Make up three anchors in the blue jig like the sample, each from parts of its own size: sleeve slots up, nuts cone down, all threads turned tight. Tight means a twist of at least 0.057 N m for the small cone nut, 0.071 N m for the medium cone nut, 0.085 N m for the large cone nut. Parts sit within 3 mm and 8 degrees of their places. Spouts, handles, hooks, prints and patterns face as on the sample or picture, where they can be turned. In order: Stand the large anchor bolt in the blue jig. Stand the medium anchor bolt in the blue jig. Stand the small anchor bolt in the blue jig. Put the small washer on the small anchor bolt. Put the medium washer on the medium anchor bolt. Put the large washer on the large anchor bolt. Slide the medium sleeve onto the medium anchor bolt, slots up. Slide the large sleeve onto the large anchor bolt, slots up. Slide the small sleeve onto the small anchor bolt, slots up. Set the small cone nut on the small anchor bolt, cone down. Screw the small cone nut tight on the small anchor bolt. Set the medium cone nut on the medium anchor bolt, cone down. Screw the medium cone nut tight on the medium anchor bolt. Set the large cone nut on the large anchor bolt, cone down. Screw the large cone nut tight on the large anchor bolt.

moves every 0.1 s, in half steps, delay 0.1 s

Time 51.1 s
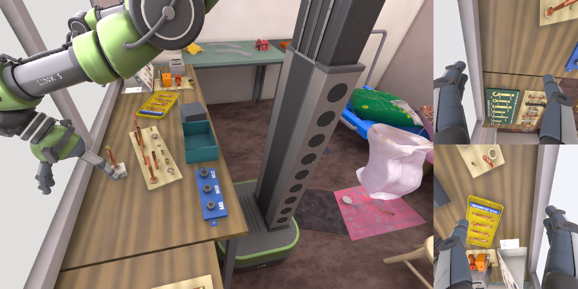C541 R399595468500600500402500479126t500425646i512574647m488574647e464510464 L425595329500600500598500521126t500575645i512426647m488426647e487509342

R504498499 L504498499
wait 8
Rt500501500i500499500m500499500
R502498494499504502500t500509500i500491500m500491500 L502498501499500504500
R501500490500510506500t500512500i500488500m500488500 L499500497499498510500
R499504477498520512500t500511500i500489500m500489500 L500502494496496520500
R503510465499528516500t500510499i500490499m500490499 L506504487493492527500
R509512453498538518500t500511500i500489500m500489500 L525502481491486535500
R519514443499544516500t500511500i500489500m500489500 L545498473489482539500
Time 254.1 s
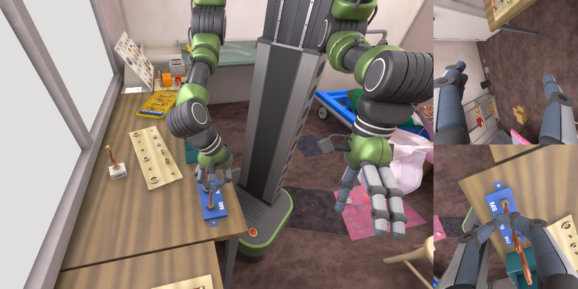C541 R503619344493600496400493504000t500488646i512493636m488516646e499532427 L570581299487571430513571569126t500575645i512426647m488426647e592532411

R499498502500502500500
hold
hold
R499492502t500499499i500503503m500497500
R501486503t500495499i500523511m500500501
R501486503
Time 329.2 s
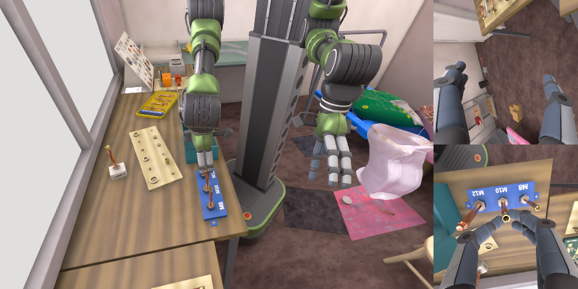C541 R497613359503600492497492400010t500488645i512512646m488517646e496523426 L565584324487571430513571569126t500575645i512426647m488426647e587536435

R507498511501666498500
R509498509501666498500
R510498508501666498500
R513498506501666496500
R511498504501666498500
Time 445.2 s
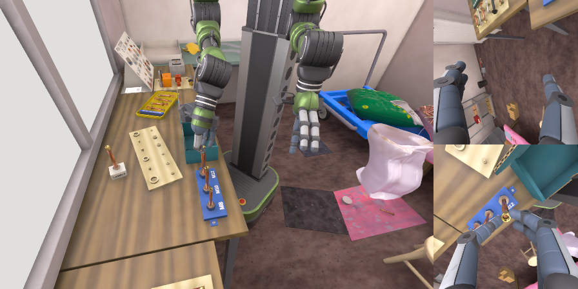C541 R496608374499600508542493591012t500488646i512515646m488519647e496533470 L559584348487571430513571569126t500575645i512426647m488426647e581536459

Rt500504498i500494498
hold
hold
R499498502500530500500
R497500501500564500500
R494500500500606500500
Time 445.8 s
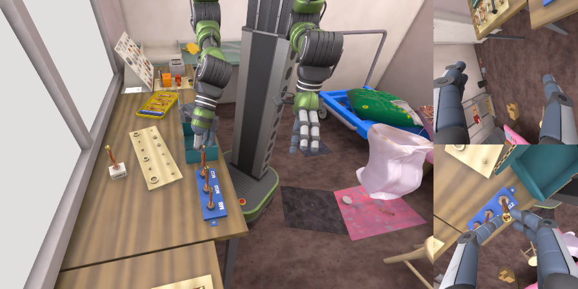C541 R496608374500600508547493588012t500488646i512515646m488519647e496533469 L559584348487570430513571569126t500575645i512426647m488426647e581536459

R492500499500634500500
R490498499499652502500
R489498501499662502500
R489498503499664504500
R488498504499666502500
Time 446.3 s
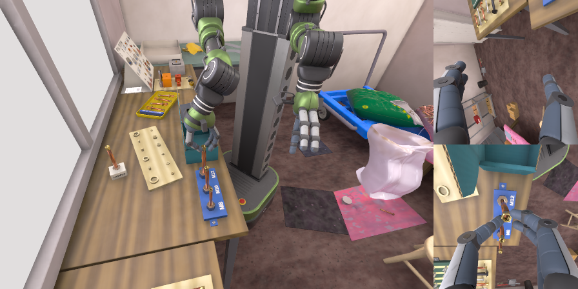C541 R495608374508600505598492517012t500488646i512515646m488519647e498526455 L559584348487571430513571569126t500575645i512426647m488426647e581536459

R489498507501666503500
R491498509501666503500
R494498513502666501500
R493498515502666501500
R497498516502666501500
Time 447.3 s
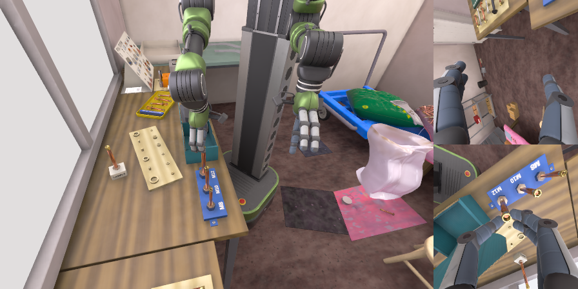C541 R493608376499600491456492411012t500488646i512515646m488519647e489521448 L559584348487571430513571569126t500575645i512426647m488426647e581536460

R509498509499666497500
R510498508499666496500
R511498504499666496500
R510498501499666496500
R511498499499664497500
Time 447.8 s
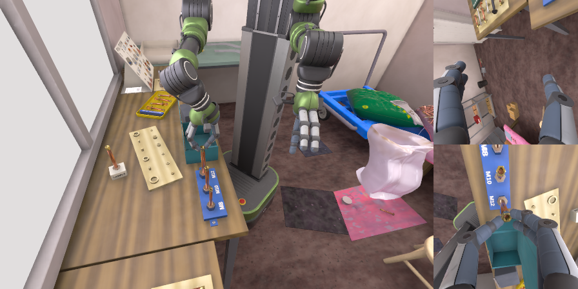C541 R495608377492600496400491498012t500488646i512515646m488519647e489531464 L559584348487571430513571569126t500575645i512426647m488426647e581536459

R509498497499656497500
R508498496497636497500
R508498496496610499500
R506498496496574499500
hold
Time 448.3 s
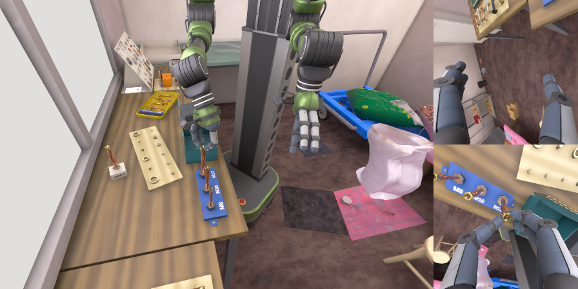C541 R496608376492600504439492579012t500488646i512515646m488519647e492535473 L559584348487571430513571569126t500575645i512426647m488426647e581536459

hold
hold
hold
hold
R499498504500498500500t500499500i500495499
R499498504500492500500t500499500i500498500
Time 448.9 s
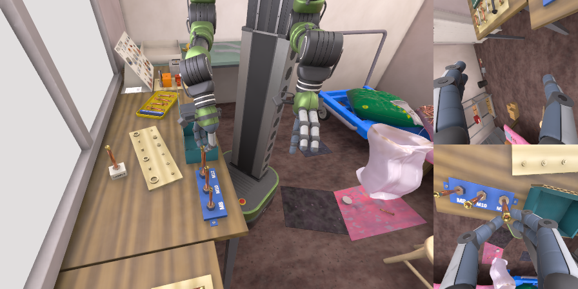C541 R496608376493600504449493586012t500488646i512515646m488519647e492535474 L559584348487571430513571569126t500575645i512426647m488426647e581536459

R498500506500466500500i500501500m500501500
R497500508500434500500t500499500i500503500m500503500
R497500509500396500500t500498500i500504500m500504500
R497500509500368500500t500497500i500504500
R496498507501350498500i500502500m500500499
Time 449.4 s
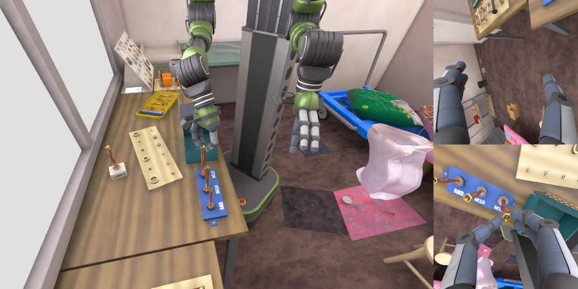C541 R496608377491600502422492562018t500485646i512518647m488522647e490534471 L559584348487570430513571569126t500575645i512426647m488426647e581536459

R494498504499342497500m500497500
R492496504499338497500i500499500
R492496504501338498500
R493496502503336499500t500496500
R494496500503336499500
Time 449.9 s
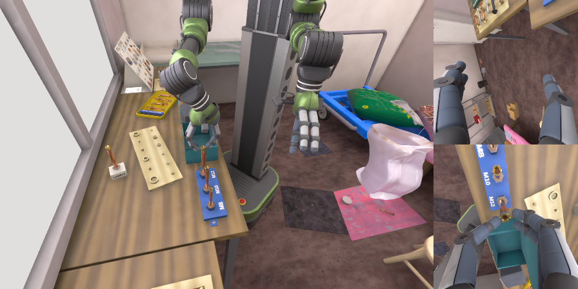C541 R494608377493600493407491464019t500483646i512518647m488520647e488527456 L559584348487571430513571569126t500575645i512426647m488426647e581536459

R494496498503338499500
R496496499503338499500i500501500
R497496497504338499500
R499496497504338501500
R499496496504338501500
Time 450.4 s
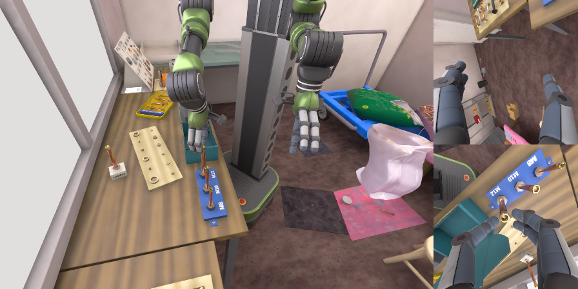C541 R493608376503600491488491401023t500479646i512519647m488519647e491516442 L559584348487571430513571569126t500575645i512426647m488426647e581536460

R501496496502338501500
R503498497502336501500
R503498497501336503500
R505498497501336503500
R505496497501338503500
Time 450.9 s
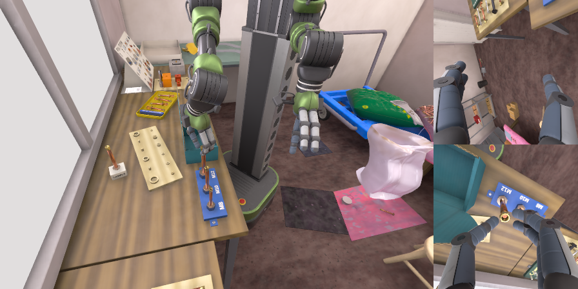C541 R494608374509600498581492443023t500479646i512519647m488519647e497520446 L559584348487571430513571569126t500575645i512426647m488426647e581536460

R506498500499338502500
R508498503499338504500
R507498504499338504500
R506496506497340503500
R506496506497354501500
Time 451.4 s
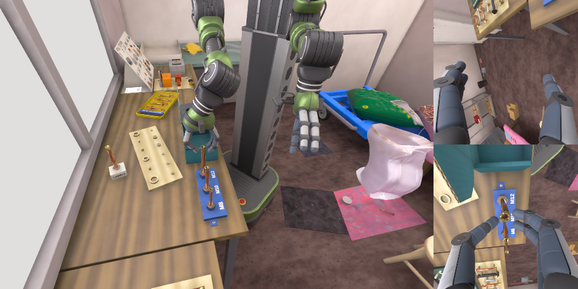C541 R495608374505600507589492544023t500479646i512519647m488519647e497530462 L559584348487571430513571569126t500575645i512426647m488426647e581536459

R503498505497376501500
R501498503497416501500
R499498502497452501500
hold
hold
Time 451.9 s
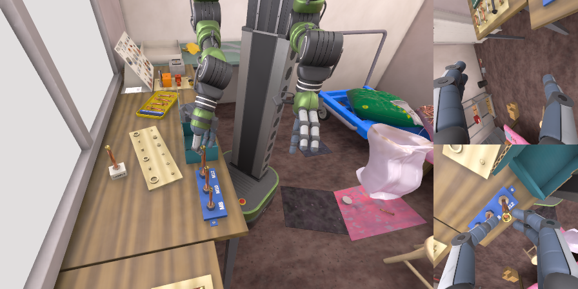C541 R496608374499600508543493590023t500479646i512519647m488519647e496533470 L559584348487571430513571569126t500575645i512426647m488426647e581536459

hold
hold
Rt500508499i500491500
Ri500488498
Ri500488498
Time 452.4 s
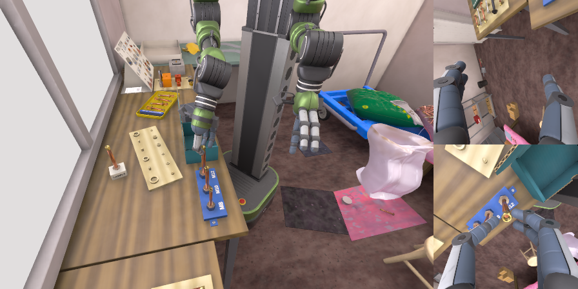C541 R496608374499600508541493591016t500484645i512514647m488519647e495533470 L559584348487570430513571569126t500575645i512426647m488426647e581536459

Rt500504500i500487496
Rt500506500i500485494
Rt500509499i500485493
Rt500513498
Rt500515495
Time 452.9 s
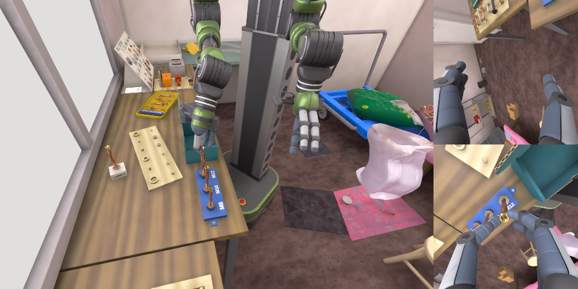C541 R496608374499600508541493591013t500485647i512511646m488519647e495533470 L559584348487571430513571569126t500575645i512426647m488426647e581536459

Rt500517493
Rt500515492
hold
hold
hold
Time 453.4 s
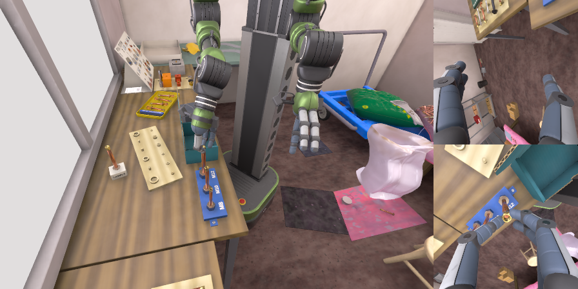C541 R496608374499600508541493591011t500489645i512514647m488519647e495534470 L559584348487571430513571569126t500575645i512426647m488426647e581536459

R498498499500530500500
R496498499500562500500
R496498499500584500500
R494498498499592502500
R494498498499592502500
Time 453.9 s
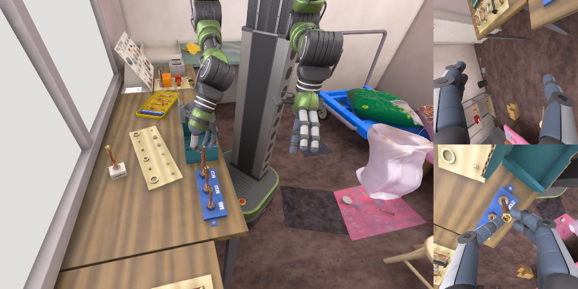C541 R495608374503600508570492571011t500489645i512514647m488519647e497531466 L559584348487570430513571569126t500575645i512426647m488426647e581536459

R494498500499592502500
R493498502499592502500
R493498502499592502500
R493498502499592502500
R492498504499592502500
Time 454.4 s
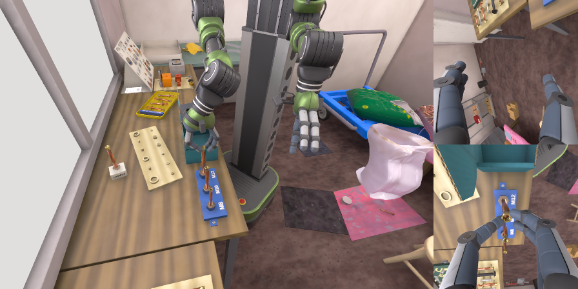C541 R494608374506600505598493517011t500489645i512514647m488519647e498526456 L559584348487570430513571569126t500575645i512426647m488426647e581536459

R494498504500592500500
R494498506500592500500
R494498506500592500500
R495498509500592500500
R495498509500592500500
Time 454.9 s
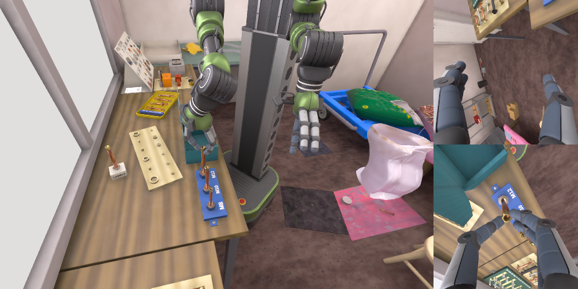C541 R493608374508600500590493458011t500489645i512514647m488519647e497520447 L559584348487571430513571569126t500575645i512426647m488426647e581536459

R496498507500592500500
R497498508500592500500
R497498508502592501500
R499498510502592501500
R499498510502592501500
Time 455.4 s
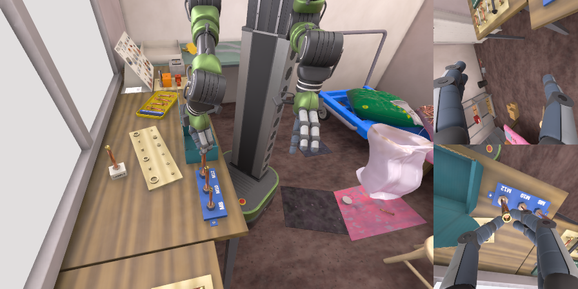C541 R493608375507600496550493413011t500489645i512514647m488519647e495515441 L559584348487571430513571569126t500575645i512426647m488426647e581536459

R501498511500592500500
R501498509500592500500
R501498509500592500500
R501498509500592500500
R501498509500592500500
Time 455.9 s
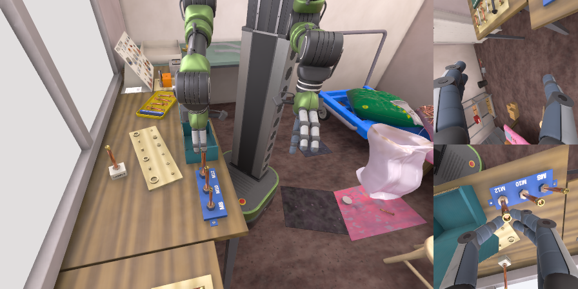C541 R493608376503600492491493401011t500489645i512514647m488519647e491516442 L559584348487571430513571569126t500575645i512426647m488426647e581536460

R503498509500592500500
R504498508501592498500
R504498508501592498500
R504498506501592498500
R506498506500592500500
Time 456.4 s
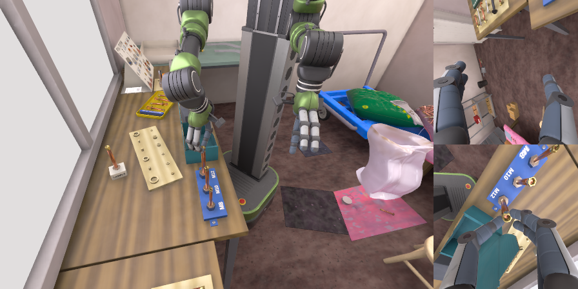C541 R494608377498600492435493424011t500489645i512514647m488519647e489522449 L559584348487571430513571569126t500575645i512426647m488426647e581536460

R506498506500592500500
R505498504498592499500
R505498504498592499500
R505498504498592499500
R508498503499592497500
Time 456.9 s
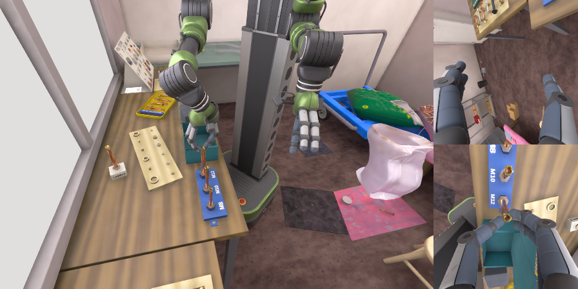C541 R495608377493600494404492475011t500489645i512514647m488519647e488528459 L559584348487571430513571569126t500575645i512426647m488426647e581536459

R506498502499592497500
R506498500499592497500
R506498500500590500500t500497501
R506498500500574500500t500495501
R504498499500556500500t500494501
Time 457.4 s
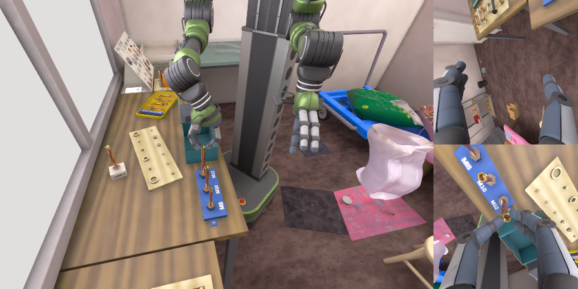C541 R496608377492600499406493533014t500485646i512511646m488519647e490532467 L559584348487571430513571569126t500575645i512426647m488426647e581536459

R502500501498542499500t500499500
R499498502500498500500t500506498
Rt500513497
hold
hold
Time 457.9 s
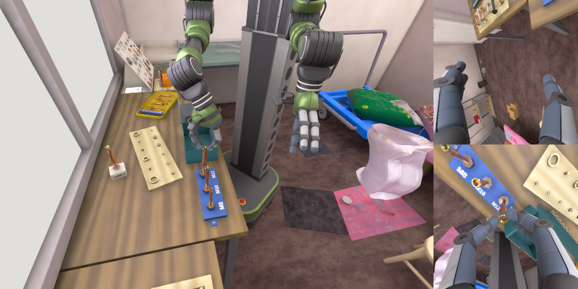C541 R496608377492600500408493539015t500483647i512509645m488519647e490533468 L559584348487571430513571569126t500575645i512426647m488426647e581536459

hold
R497498503
R492498506
hold
hold
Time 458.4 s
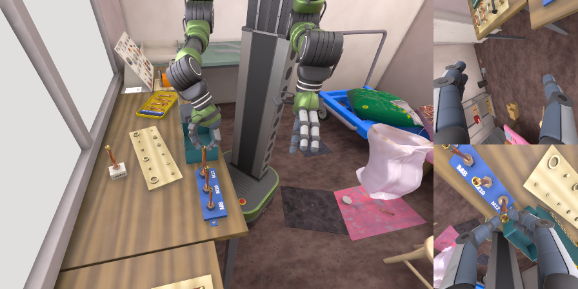C541 R495608377492600500408493538014t500484647i512510646m488519647e490533468 L559584348487570430513571569126t500575645i512426647m488426647e581536459

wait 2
R501498503t500503499i500490495
R502498501t500501500i500496499
R504498501497500501500t500499500i500501500m500501500
R504498499t500498500i500502500m500503500
Rt500497500i500503500m500504500
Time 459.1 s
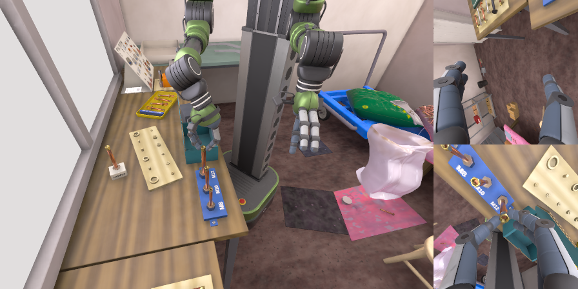C541 R495608377492600499408493538017t500482647i512512646m488520647e490533468 L559584348487571430513571569126t500575645i512426647m488426647e581536459

Rt500496500i500504500m500505500
Rm500501500
Rm500498500
Rm500496500
Rm500496500
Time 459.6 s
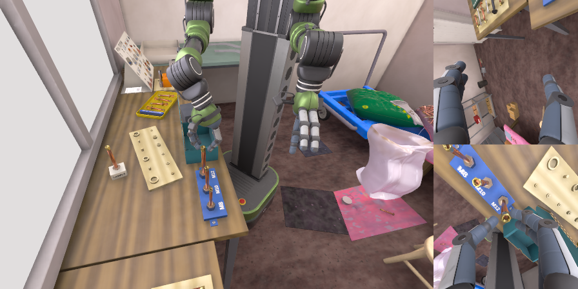C541 R495608377491600499408493538024t500478647i512516646m488522647e490533468 L559584348487571430513571569126t500575645i512426647m488426647e581536459

R501498503t500496499i500504500m500500499
R501488503t500489499i500513500m500509500
R501476503i500514500m500511500
R503462503t500493499
R511452506
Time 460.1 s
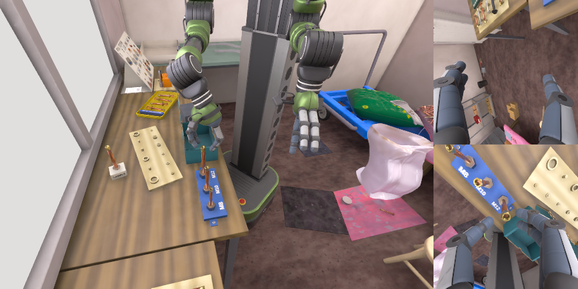C541 R496606377491600499408493538043t500468646i512528647m488529647e490533469 L559584348487571430513571569126t500575645i512426647m488426647e581536459

R528446509
R548442514
R560442516
R560446516
R548464514
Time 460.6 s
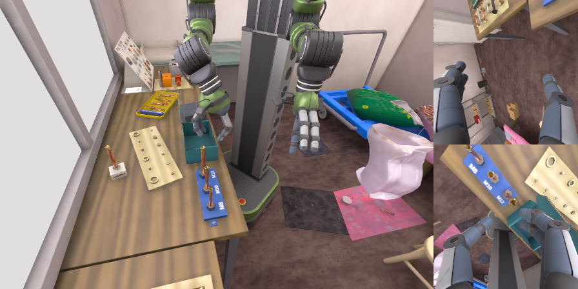C541 R504595378491600498408493538046t500468646i512530646m488531647e492534472 L559584348487570430513571569126t500575645i512426647m488426647e581536459

R532484511
hold
hold
hold
hold
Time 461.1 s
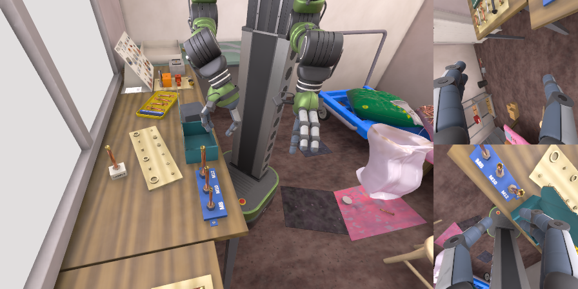C541 R508593379491600499408493539046t500468646i512530646m488531647e493535473 L559584348487571430513571569126t500575645i512426647m488426647e581536459

hold
hold
hold
hold
hold
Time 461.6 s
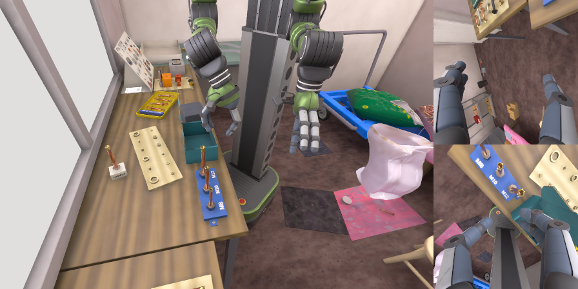C541 R508593379491600499408493538046t500468646i512530646m488531647e493535473 L559584348487570430513571569126t500575645i512426647m488426647e581536459

hold
hold
hold
hold
hold
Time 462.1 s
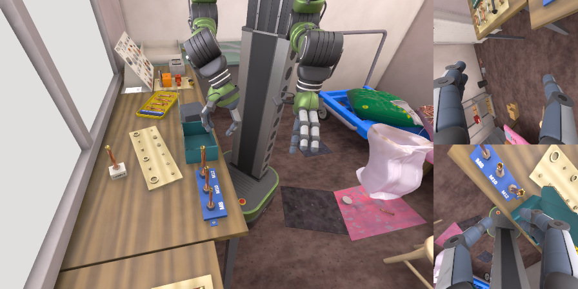C541 R508593379491600499408493538046t500468646i512530646m488531647e493535473 L559584348487571430513571569126t500575645i512426647m488426647e581536459

done
